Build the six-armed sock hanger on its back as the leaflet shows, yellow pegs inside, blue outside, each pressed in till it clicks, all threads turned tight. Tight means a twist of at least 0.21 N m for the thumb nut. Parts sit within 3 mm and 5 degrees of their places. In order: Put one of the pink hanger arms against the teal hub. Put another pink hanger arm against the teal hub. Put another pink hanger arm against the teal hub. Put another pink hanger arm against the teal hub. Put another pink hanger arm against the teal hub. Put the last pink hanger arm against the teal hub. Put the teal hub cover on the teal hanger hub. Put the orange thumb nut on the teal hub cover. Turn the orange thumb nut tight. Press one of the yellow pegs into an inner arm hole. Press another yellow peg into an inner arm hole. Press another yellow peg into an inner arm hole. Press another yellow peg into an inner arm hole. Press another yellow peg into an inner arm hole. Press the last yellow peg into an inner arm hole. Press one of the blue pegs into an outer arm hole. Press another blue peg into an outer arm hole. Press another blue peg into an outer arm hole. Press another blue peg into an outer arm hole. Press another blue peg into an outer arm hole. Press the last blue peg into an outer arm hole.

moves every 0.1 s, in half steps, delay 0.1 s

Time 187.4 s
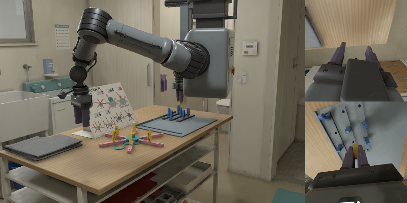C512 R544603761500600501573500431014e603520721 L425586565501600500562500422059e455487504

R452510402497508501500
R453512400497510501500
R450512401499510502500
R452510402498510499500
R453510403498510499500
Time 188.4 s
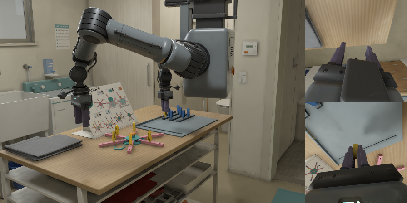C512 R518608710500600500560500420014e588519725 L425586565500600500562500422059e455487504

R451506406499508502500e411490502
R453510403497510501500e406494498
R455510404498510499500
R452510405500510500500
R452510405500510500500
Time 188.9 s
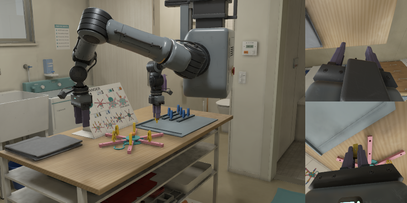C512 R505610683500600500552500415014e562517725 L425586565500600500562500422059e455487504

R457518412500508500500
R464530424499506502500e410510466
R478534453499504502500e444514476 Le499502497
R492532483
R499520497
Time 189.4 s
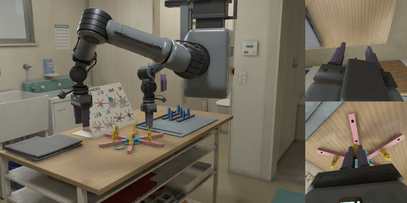C512 R495618664500600500547500412014e536521718 L425586565500600500562500422059e455487504

R500508500
hold
hold
R505506503
R507514504
R505516503
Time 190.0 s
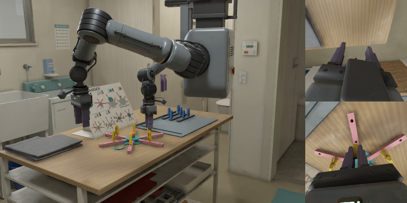C512 R495620665500600500547500412014e536522718 L425586565500600500562500422059e455488504

R502514501
R503514499
R503516499
R503518499
R503520499
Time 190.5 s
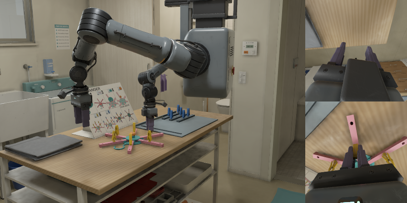C512 R496623665499600500547500412014e536523718 L425586565500600500562500422059e455488504

hold
hold
R501506498
R500502500498502499516
R500500500
R500500500500500500500
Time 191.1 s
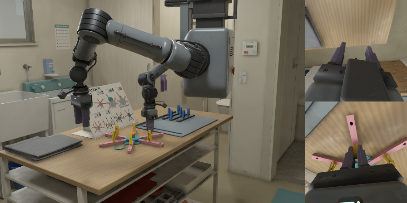C512 R496624665500600499547500412014e536524718 L425586565500600500562500422059e455488504

hold
hold
hold
hold
hold
R500486500
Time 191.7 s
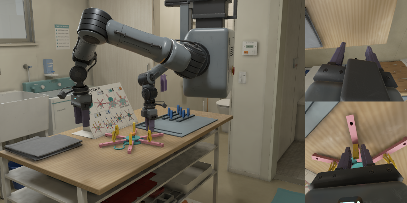C512 R496624665500600500547500412030e536524718 L425586565500600500562500422059e455488504

R502470501
R509446508500498500500
R520428518500496500504e531450515 Le500502500
R540432533500494500500e559448524
R560448546501492498500e582464527
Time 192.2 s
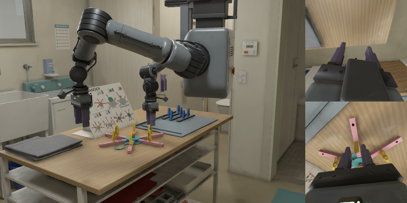C512 R499611668499600500549500413030e545515721 L425586565501600500562500422059e455487504

R574468555501492498500e605476530
R577484562500490500500e622496525
R567494572498488499500
R555502581499488497500
R539502590501488498500
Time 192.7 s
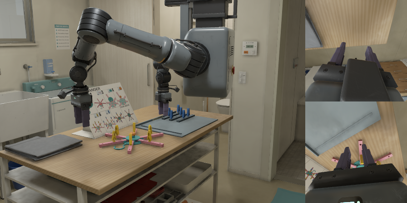C512 R519605685500600499557499418034e578515726 L426586565501600500562500422059e455488504

R528500597502486501500
R523500601502486501500
R518502600500488500500
R514502600501488498500
R513502601503488499500
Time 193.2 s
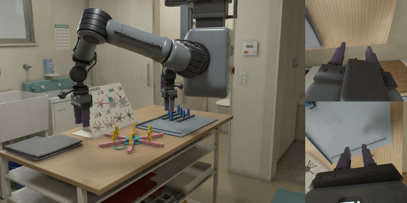C512 R526605712500600499567499425034e596519723 L425586565501600500562500422059e455488504

R511500600502488501500
R511502600500486500500
R508502601500486500500
R510504599502488501500
R509516592503490499500
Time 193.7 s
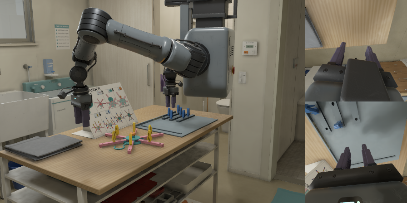C512 R530606737500600499575499434034e598519722 L425586565500600500562500422059e455488504

R509528575503490499500
R504532545
R502530518
R501518503
hold
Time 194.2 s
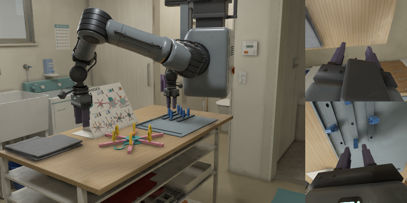C512 R532612754500600500579500439034e593519724 L425586565500600500562500422059e455487504

hold
R498526499500498500500
R498552499500498500466
R498554499
R500540500
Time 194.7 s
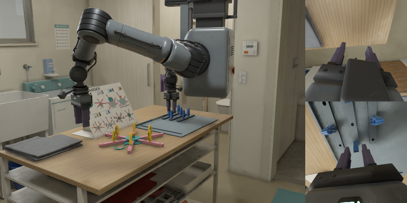C512 R532619754500600500579500439034e591520724 L425586565500600500562500422059e455488504

R500520500
hold
R500500500
hold
hold
R500484500
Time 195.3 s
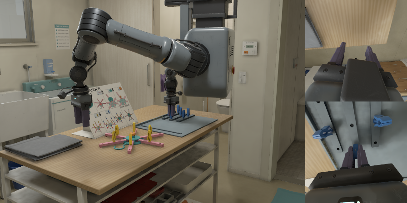C512 R532624754500600500579500439014e589520724 L425586565500600500562500422059e455487504

R498466496
R490448475500498500500
R479440448498494499500
R468450424498490499500
R463468409500488500500
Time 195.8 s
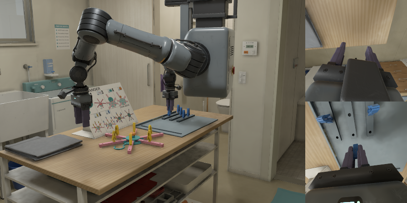C512 R527611744500600500582500443014e593519724 L425586565501600500562500422059e455488504

R460482400500488500500
R459490397498488499500
R459490397498488499500
R461490398498488499500
R460490400500488500500e442492508
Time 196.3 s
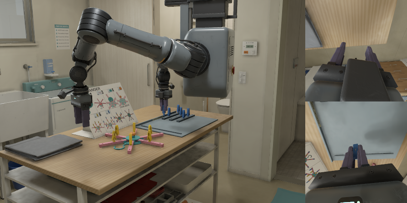C512 R516607715500600500588500453014e584518725 L425586565501600500562500422059e455487504

R458490399499488502500e432488506 Le501498498
R458490399497488501500e425490501
R461492398498488499500e414490497
R459490397500488500500e402478489
R458490399500486500500e395462482
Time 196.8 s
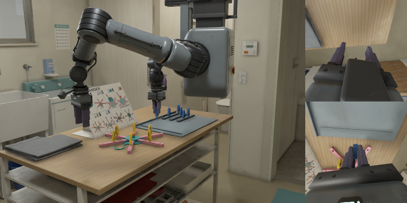C512 R505605690500600500593500462014e567516726 L425586565500600500562500422059e455487504

R460490400498486499500e395464475
R460490400498488499500e394474465
R458490399499488502500e395468453
R458490399499488502500e397468442
R460490400500488500500e402480438
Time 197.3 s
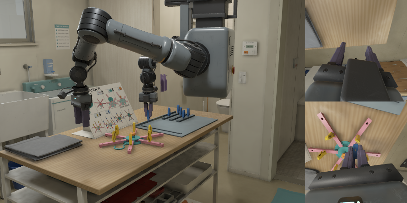C512 R492602659500600500597500475014e531505714 L425586565500600500562500422059e455487504

R459490397498488499500e408490433
R459490397498488499500e415490428
R460494400500488500500e419474412
R458500399499488502500e427476407
R458506399499488502500
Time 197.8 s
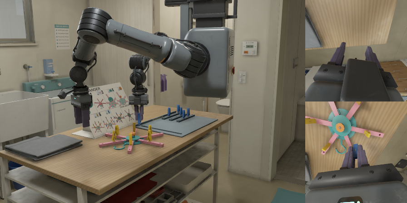C512 R480600631500600500599500487014e507500692 L425586565500600500562500422059e455487504

R463522402500488500500
R463538409500488500500
R470558428499490502500
R479572451499494502500
R490564475
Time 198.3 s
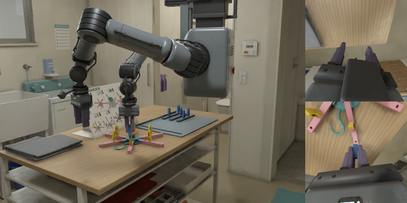C512 R471613609501600500600499496014e493510670 L425586565500600500562500422059e455487504

R498544492
R500522500
hold
hold
hold
R501508506
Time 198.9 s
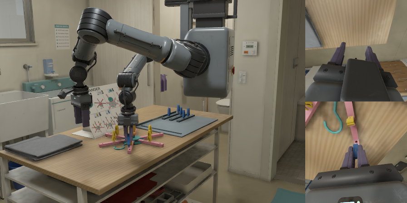C512 R470619608500600500600500496014e492514669 L425586565500600500562500422059e455487504

R503514509
R503516507
R501516503
R502514501
R502514501
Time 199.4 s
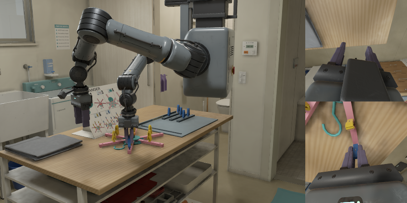C512 R471622609500600500600500496014e492517669 L425586565500600500562500422059e455487504

R504518501
R504520501
hold
hold
hold
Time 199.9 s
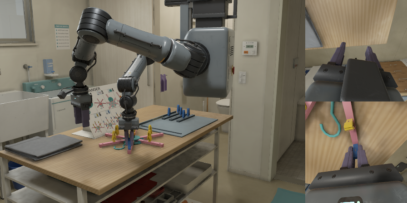C512 R471624609500600500600500496014e492518669 L425586565500600500562500422059e455487504

R502506501
R500502500500498500516
R500500500
hold
hold
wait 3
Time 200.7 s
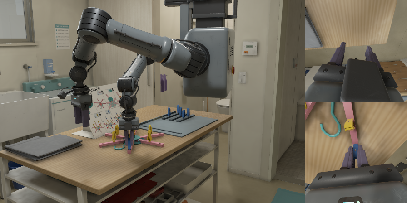C512 R471624609500600500600500497014e492518669 L425586565500600500562500422059e455487504

hold
hold
hold
R500484500
R502464501
R503438509501502498500
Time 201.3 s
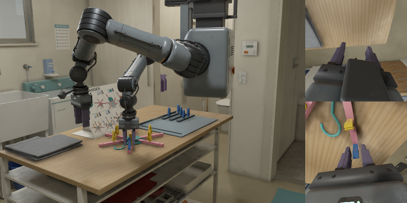C512 R471622609499600500600500497030e493516670 L425586565501600500562500422059e455487504

R510418521501504498504
R524418544500506500500
R536434566500508500500
R544460583500510500500e551464583
R550484592499510497500
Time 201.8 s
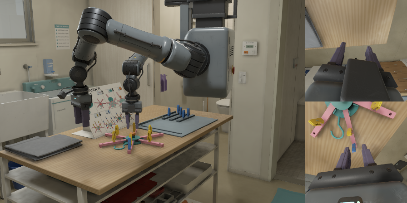C512 R477603621499600500600501491034e502503687 L425586565501600500562500422059e455487504

R552496596499510497500
R551502598500512500500
R552504596500512500500
R552504596501512498500e586500573
R551504598501512498500e593500565
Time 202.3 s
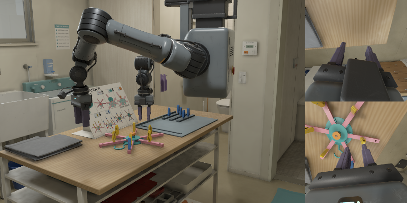C512 R491602645500600499598500482034e519504706 L425586565501600500562500422059e455487504

R551504595500512500500e604506563
R552504596500510500500
R552504596501510498500
R552504596501512498500
R549502596502512501500
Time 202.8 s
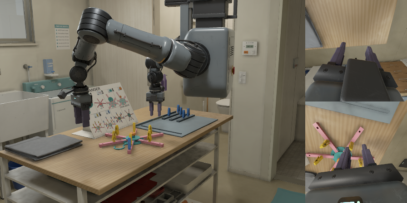C512 R507603674500600499595500470034e557508724 L425586565501600500562500422059e455487504

R549502596502512501500
R551504595501512498500
R552504596501512498500
R551504598500512500500
R551504595500512500500
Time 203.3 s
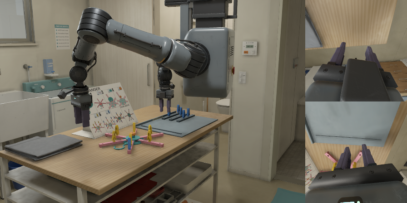C512 R522604701500600499591500459034e590517724 L425586565500600500562500422059e455487504

R551504595503512499500
R549504596503510499500
R549504596500510500500e552502482 Le500498500
R551502598500512500500e543488485
R552502596503512499500e531482489
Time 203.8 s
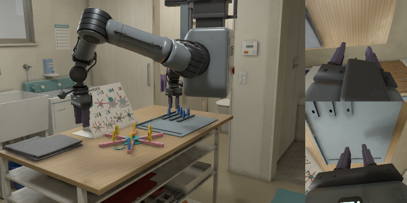C512 R535605725500600499587500451034e605521719 L425586565501600500562500422059e455487504

R549502596503512499500e522480493
R548506595500512500500e512478496
R546516587500512500500e503484499
R539526576503510499500
R523532546
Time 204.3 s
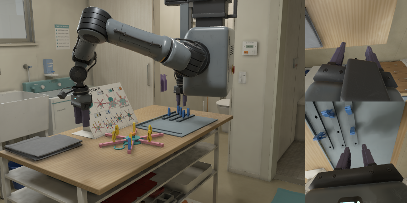C512 R550607751500600499581499441034e610516717 L425586565501600500562500422059e455487504

R508534517
R500522500
hold
hold
hold
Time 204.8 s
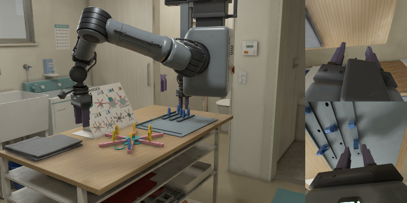C512 R553613757500600500579500439034e608516718 L425586565500600500562500422059e455487504

R500526500e496514502
R500552500500500500466
R500552500
R499538502
R500522500
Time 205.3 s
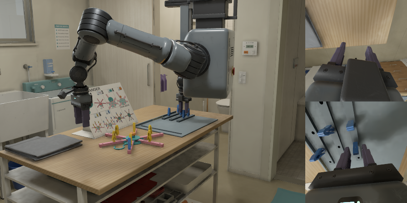C512 R553622757500600500579500439034e605519720 L425586565500600500562500422059e455488504

hold
hold
hold
hold
hold
R500486500
